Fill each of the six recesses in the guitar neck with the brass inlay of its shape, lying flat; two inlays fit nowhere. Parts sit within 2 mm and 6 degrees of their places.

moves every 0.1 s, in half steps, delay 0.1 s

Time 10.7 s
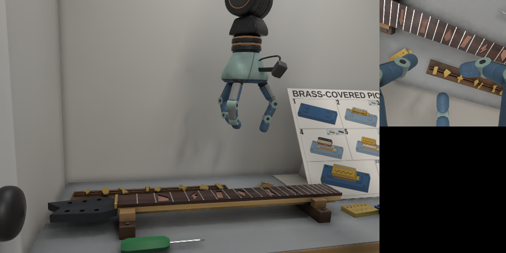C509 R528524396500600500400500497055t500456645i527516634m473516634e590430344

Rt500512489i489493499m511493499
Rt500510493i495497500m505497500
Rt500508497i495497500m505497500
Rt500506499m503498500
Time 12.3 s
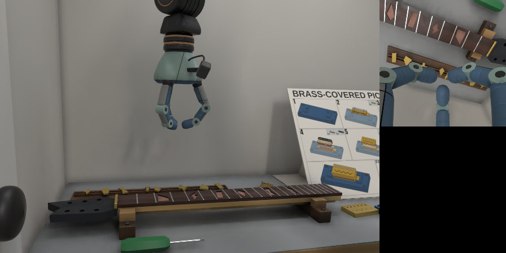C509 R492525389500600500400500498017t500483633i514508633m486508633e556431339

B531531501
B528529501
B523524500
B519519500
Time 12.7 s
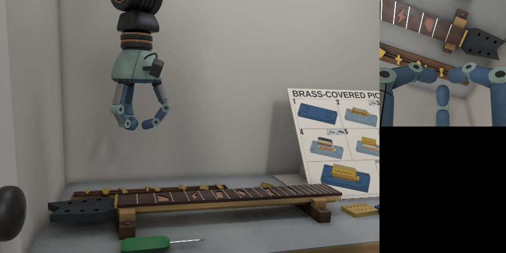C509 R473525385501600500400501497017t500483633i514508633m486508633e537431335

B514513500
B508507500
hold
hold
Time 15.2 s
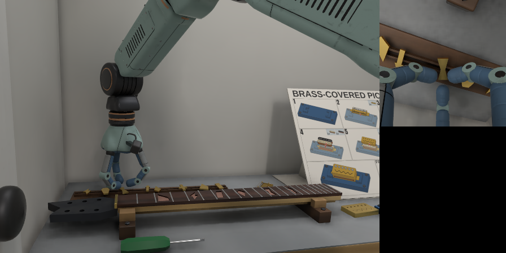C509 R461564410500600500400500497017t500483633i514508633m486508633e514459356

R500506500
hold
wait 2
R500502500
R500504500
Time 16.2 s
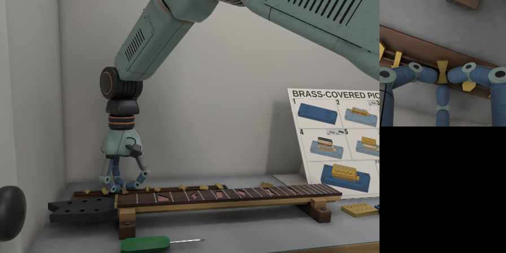C509 R461566410500600500400500497017t500483633i514508633m486508633e513460356

hold
R500504500
R500500500i500501500
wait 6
R500498500
hold
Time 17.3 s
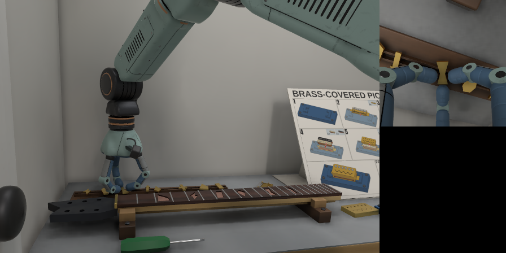C509 R461567410500600500400500497017t500483633i514508633m486508633e513461356

hold
hold
Rt500505500i496497500m504497500
hold
Rt500505500i495497500m505498500
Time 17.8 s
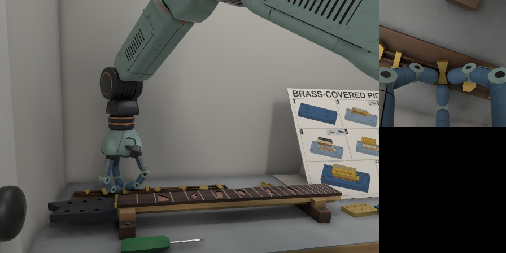C509 R461566410500600500400500497013t500486633i512507633m487507633e513460356

Rt500505500i495497500m505498500
Rt500500499i499499499m501500499
Rt500501498i498499497m501499498
hold
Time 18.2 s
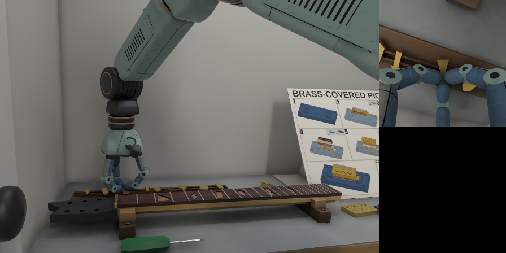C509 R461566410500600500400500497008t500488633i510506634m490506633e513460356

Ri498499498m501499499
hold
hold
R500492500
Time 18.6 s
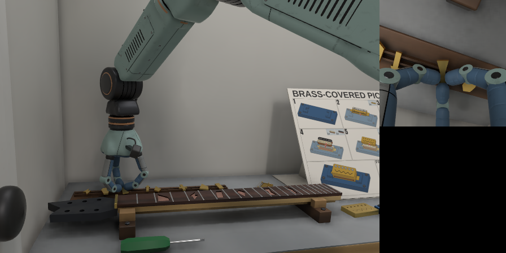C509 R461566410500600500400500497008t500488633i510506633m490506632e513460356

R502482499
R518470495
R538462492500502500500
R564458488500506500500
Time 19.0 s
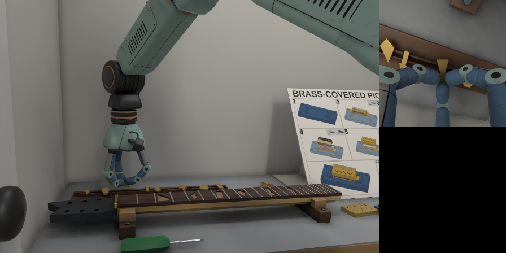C509 R464562409500600500400500498008t500488633i510506633m490506632e515457355

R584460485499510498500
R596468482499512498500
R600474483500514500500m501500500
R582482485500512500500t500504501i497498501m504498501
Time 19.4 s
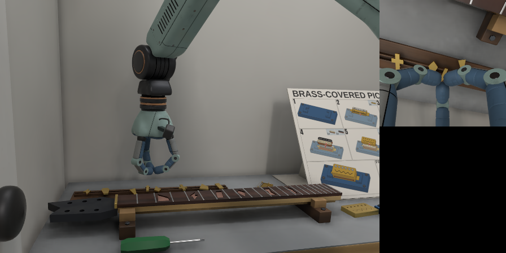C509 R482554406499600500400499505005t500489632i509505632m491505632e525444350

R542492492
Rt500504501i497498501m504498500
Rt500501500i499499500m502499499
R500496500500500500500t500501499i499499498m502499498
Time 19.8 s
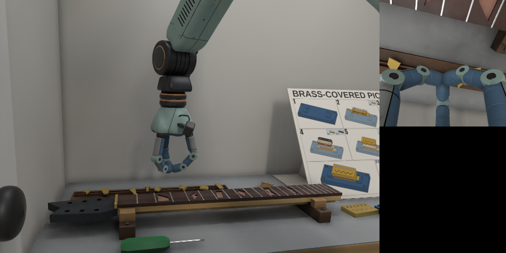C509 R491552404499600500400499509000t500492633i507504634m493504634e531438348

R500480500t500496499i502501499m498501499
R495464504t500490500i508504499m492504499
R488446507t500488500i510506500m489506500
R481438512499500498500i509505500m491505500
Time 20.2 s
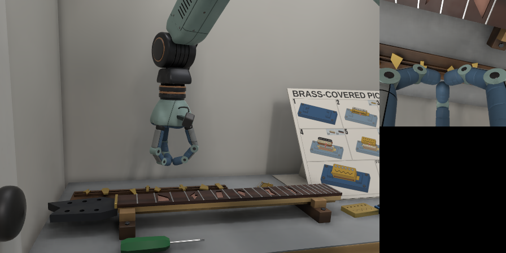C509 R490547405499600500400499509010t500486633i511506632m489506632e532436346

R476448516
R475464518
R478482515
R483492511
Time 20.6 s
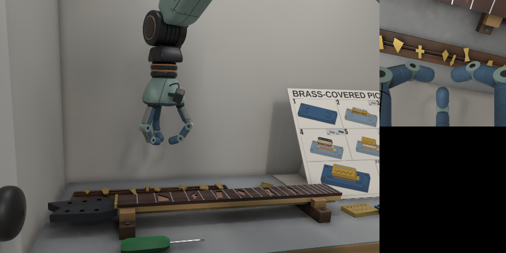C509 R485536408500600500400500509025t500479633i518510632m482510633e532436345

hold
hold
R500500500
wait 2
R482510498502498499500t500503500i498499500m502499500
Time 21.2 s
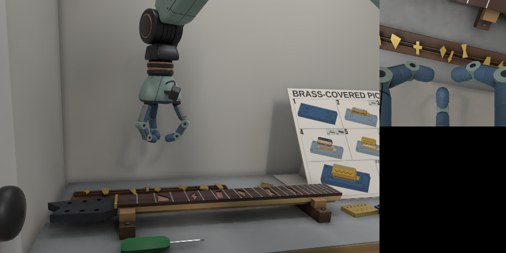C509 R483536409500600500400500509026t500479633i518510632m482510633e530437346

R466520496507498502500t500502499i499499499m502499499
R452540493514494503500t500504500i496498500m504498500
R449556490521490505500t500501499i499500499m501500499
R455570489526488505500i499500500m501500500
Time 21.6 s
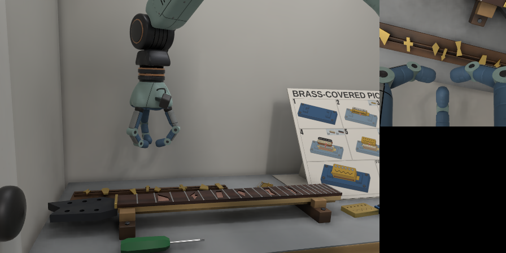C509 R477540408499600505400499507021t500482632i516509632m484509632e527439346

R469578491526488505500i499500500m501499500
R480572493521490505500i499499500m501499500
R488558496516492502500
R493544498509496501500t500502501i499499501m501500501
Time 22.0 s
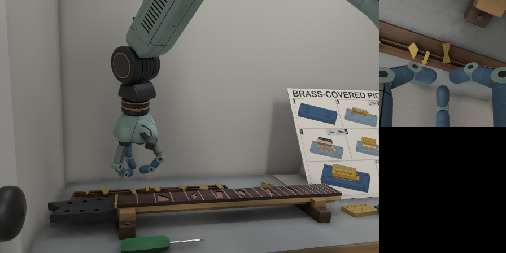C509 R469556407495597523400495498019t500482632i515509632m485508632e521443345

R496530500504498500500t500500501i499500500m501500500
R499516498i499500500
Rt500501499i499499499m501499499
hold
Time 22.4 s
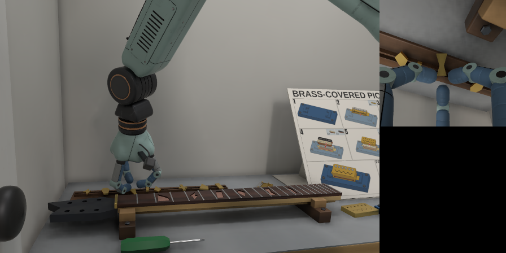C509 R468563407494596527400495496017t500483633i514508632m486508632e518445346

Rt500501500i499499500
Rt500499501i501500501m500500501
Rt500500501i499500500m501500500
Ri500500501m500500501
R501508502t500501500
R501516504502500499500m499500500
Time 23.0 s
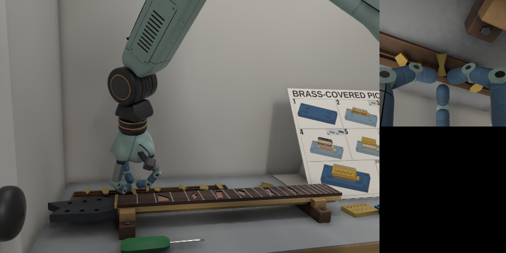C509 R468563407494596527400495496015t500484633i513508632m487508633e518445346

R501516504
R499512503
hold
R500502500
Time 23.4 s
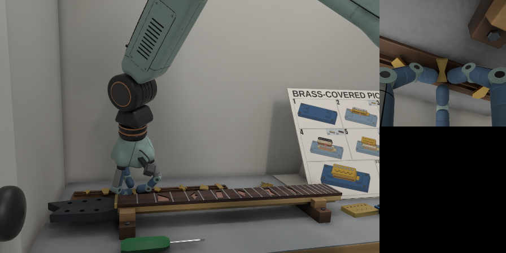C509 R468566408495596528400496496016t500484633i514508633m486508632e517447347

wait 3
Rt500505500i495497500m504498500
hold
Rt500505500i495497499m504498500
Rt500499500i499500499m504498500
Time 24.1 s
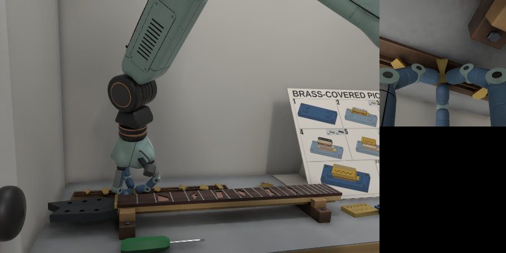C509 R468566408495596528400496496009t500488633i511506633m489506633e517447347

Rt500500499m504498500
Rt500502499i497498498m501499499
Ri498498499m500500499
hold
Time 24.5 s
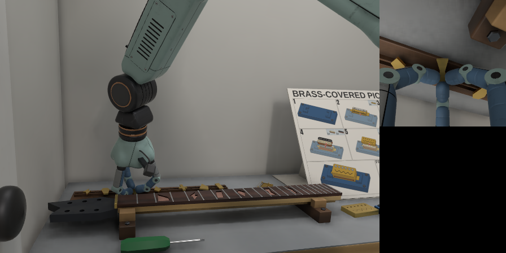C509 R468566408495596528400496496007t500487633i510506633m491505633e517447347

hold
R500494500
R503484497
R519470493500502500500
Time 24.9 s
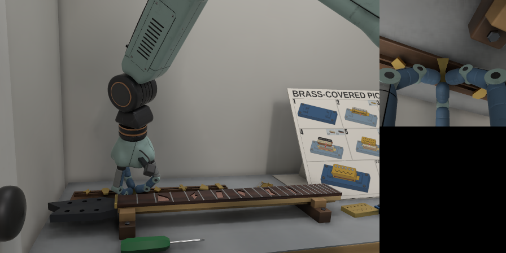C509 R468566408495596528400496496007t500488633i510507634m491505632e517447347

R538458492498504501500
R567454491492508501500
R590458489489512500500
R602464486487514501500
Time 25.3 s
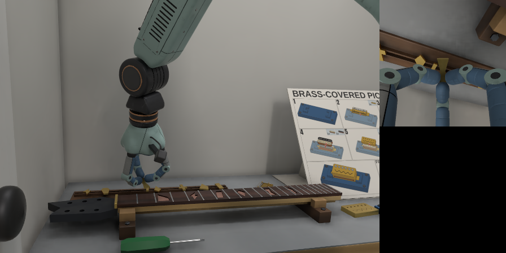C509 R477558406495597526400495499007t500488633i510507634m491505632e524439344

R607472482485516499500
R608480484482518498500
R610486485482520498500
R610490485484520498500
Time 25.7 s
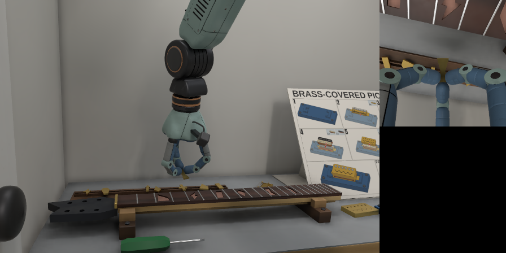C509 R500552402497599516401495511007t500488633i510507634m491505632e537430340

R609492483484518498500
R603498484486514497500
R595502485488512496500
R577504489492510497500
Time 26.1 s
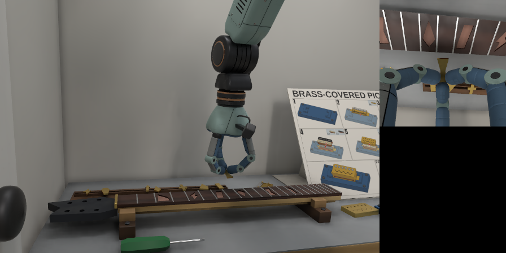C509 R524550398499600505403497525007t500488633i510507634m491505632e546426339

R563506491495508498500
R547508493
R530506495
R514502497
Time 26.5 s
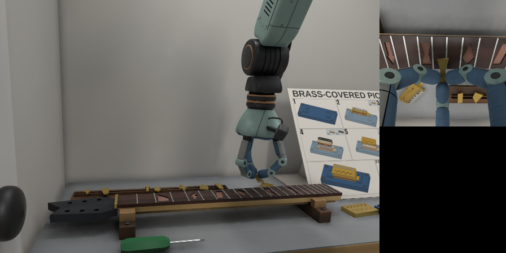C509 R538551395499600500405499530007t500488633i510507634m491505632e551425339

R504500499499500498500
hold
hold
hold
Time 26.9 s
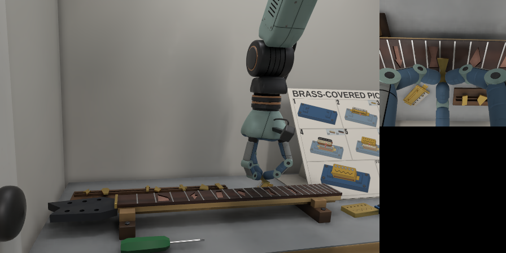C509 R540552395500600500405500530007t500488633i510507634m491505632e552424339

R514510497
R524520495
R520520497
R510516498
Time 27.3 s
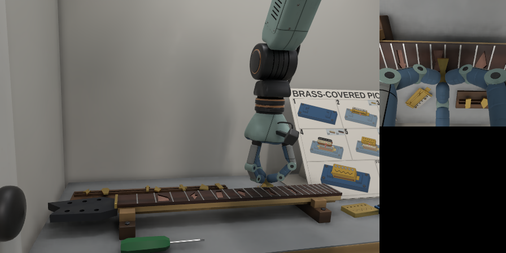C509 R542554394500600500405500530007t500488633i510507634m491505632e552425340

R502512499
R500510500
R500506500
hold
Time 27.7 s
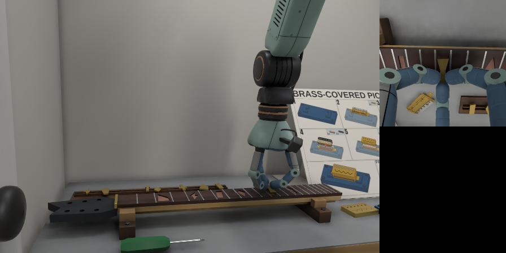C509 R543557394500600500405500530007t500488633i510507634m491505632e552426342

hold
Rt500501499i499499499
Rt500501500i499500500
Rt500498500i502501500m498501500
Rt500495500i504502500m496502500
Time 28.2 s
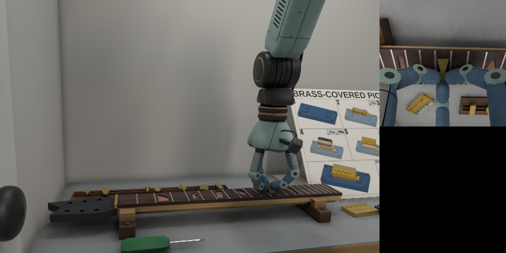C509 R543557394500600500405500530007t500488633i510507634m491505632e552426342

Rt500491499i508504499m492504500
hold
Rm496503500
Rt500499500i501500500
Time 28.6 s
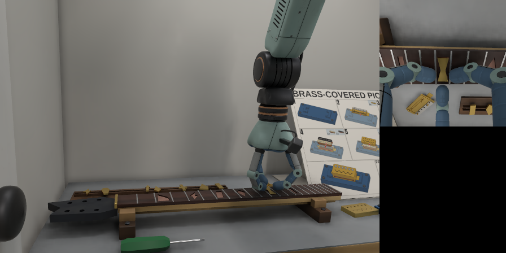C509 R543557394500600500405500530022t500480633i516510633m484508632e552426342

Rm499501500
hold
hold
R505502492
R509502486
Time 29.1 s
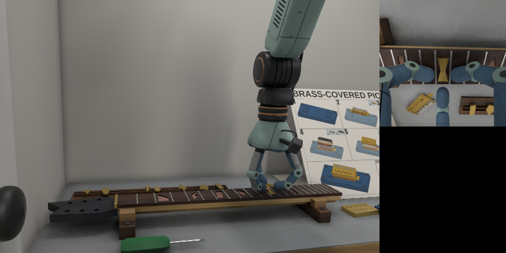C509 R544557394500600500405500530025t500479633i517510633m482510632e552426342

R506500489
R502500493
R500500494
hold
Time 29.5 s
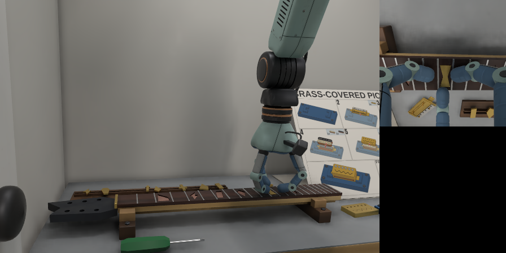C509 R545557391500600500405500530025t500479633i517510633m482510632e553425341

hold
R499500503
hold
R501500502
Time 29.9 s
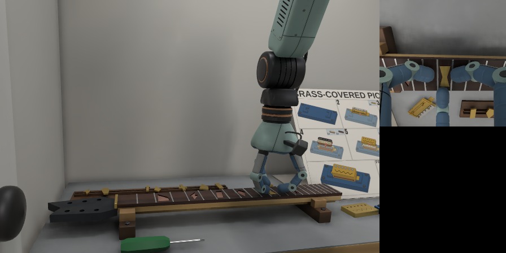C509 R545557391500600500405500530025t500479633i517510633m482510632e553425341

hold
hold
R494484507500502500500i501500500
R484470519500506500500
R470466538500516500500
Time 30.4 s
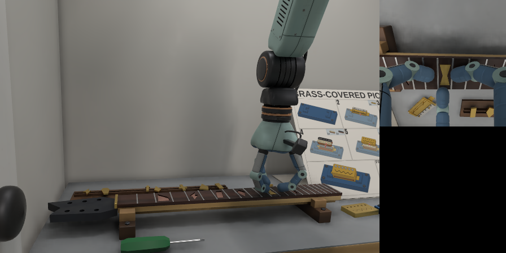C509 R544556392500600500405500531025t500479633i517510633m482510632e553425340

R455470556500524500500
R442486572501530502500
R436504578501536502500
R441524574500536500500
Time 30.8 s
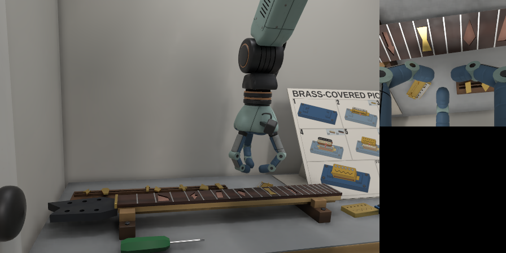C509 R535550404500600500411500546025t500479633i518510633m482510632e550427344

R449538563500530500500
R462546547501524502500
R474546532501516502500
R484538519503508501500
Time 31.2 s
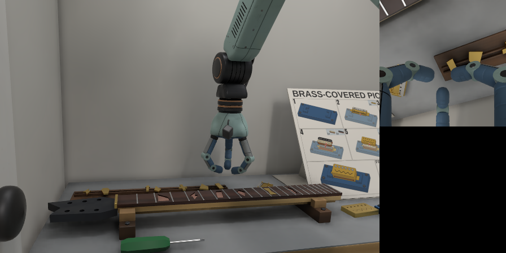C509 R524557418500600499425501566025t500479633i518510633m482510632e544438356

R493526509503504501500
R497514503
hold
hold
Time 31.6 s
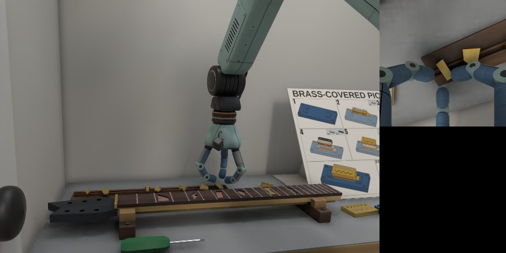C509 R521563421500600500428500569025t500479633i518510633m482510632e542442360

hold
R501508502
R501516502
R501516502
R500512500
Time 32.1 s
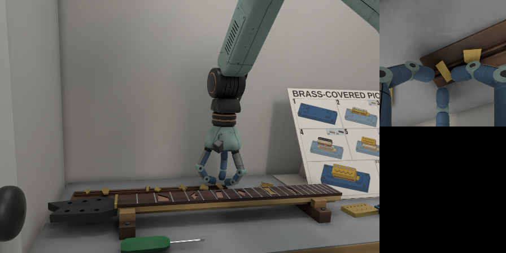C509 R522565421500600500428500569025t500479633i518510633m482510632e541443361

R500506500
hold
hold
Rt500505500i495498500m504498500
hold
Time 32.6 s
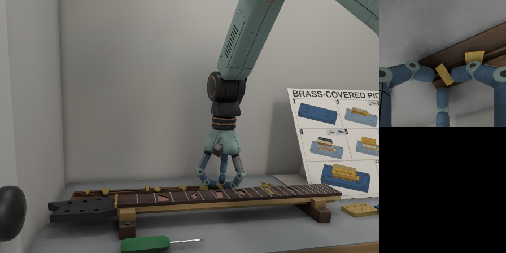C509 R522566421500600500428500569025t500479633i518510633m482510632e541444362

Rt500505500i495497500m504498500
Rt500504500i495497500m504498500
Rt500504500i495497500m504498500
Rt500499500i499500499m504497500
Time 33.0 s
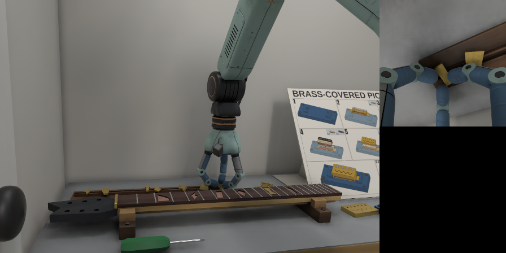C509 R522566421500600500428500569015t500485633i513508633m486508633e541444362

Rm505498499
Rm505498499
Rt500501499i498499499m502500499
Rt500502499i497498499
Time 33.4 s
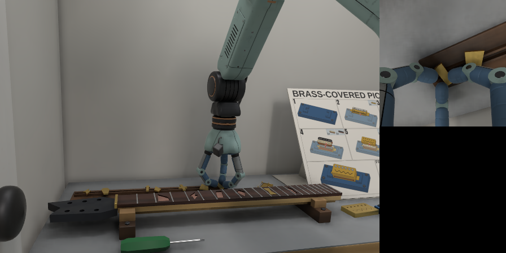C509 R522566421500600500428500569014t500484633i514508633m489505633e541444362

Ri497498498
hold
Rm502501499
hold
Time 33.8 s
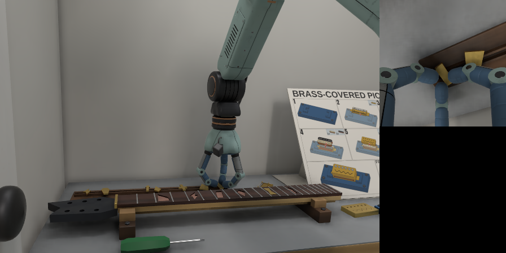C509 R522566421500600500428500569013t500485632i514508633m489505633e541444362

hold
R500492500
R499482498
R499464492500502500500
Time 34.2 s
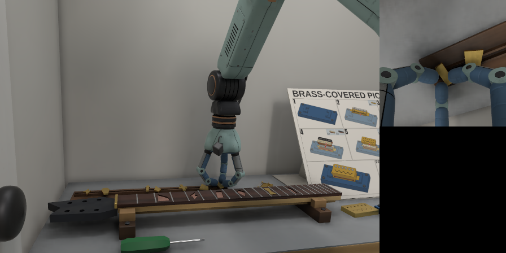C509 R522565421500600500428500569013t500485632i514508633m489505633e541444361

R498448479500508500500
R495436453500516500500
R491434428500522500500
R490450414500524500500
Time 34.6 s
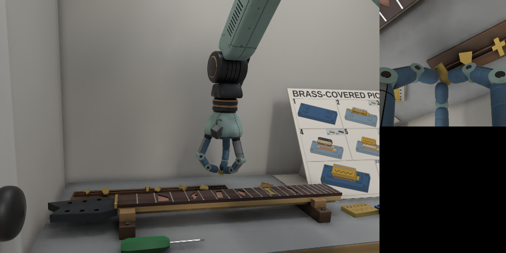C509 R521554413500600501434499575013t500485632i514508633m489505633e543436354

R491470411497524499500
R491488422497520499500
R493500438498512501500
R496506457498506501500
